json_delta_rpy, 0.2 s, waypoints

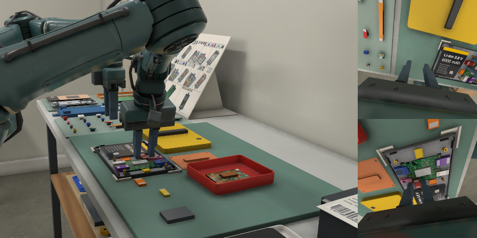R 420 53 36, 0 27 -96, -100 1 0, 21. L 399 241 84, 0 0 -100, 0 -100 0, 32. Base. Camera 118 -780 341, 41 88 -25, 91 -42 2

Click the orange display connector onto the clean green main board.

{"right": {"position": {"x": -3.6, "y": -9.1, "z": 15.4}, "rotation": {"roll": 0.2, "pitch": -0.2, "yaw": 0.0}}, "left": {"position": {"x": -0.1, "y": 0.0, "z": -0.2}, "rotation": {"roll": -0.5, "pitch": 0.2, "yaw": 0.0}}, "base": {"forward": -0.2, "left": -0.1, "turn_left": 0.0}}
